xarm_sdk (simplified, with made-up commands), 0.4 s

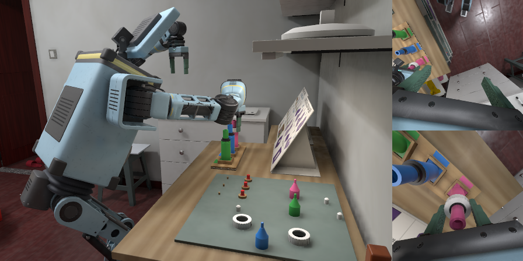R 634 -123 121, 0 0 -100, -1 100 0, 51. L 484 120 403, 0 0 -100, 0 100 0, 110. Base. Camera -384 -1179 476, 58 78 -24, 80 -60 -3
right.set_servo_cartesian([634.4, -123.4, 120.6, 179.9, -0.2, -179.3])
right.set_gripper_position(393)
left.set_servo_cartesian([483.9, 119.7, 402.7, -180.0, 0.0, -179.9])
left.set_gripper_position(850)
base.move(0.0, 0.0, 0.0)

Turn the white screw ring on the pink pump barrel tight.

right.set_servo_cartesian([634.9, -123.9, 120.0, 179.9, -0.1, -229.5])
right.set_gripper_position(318)
left.set_servo_cartesian([484.0, 119.6, 402.6, -180.0, 0.0, -179.9])
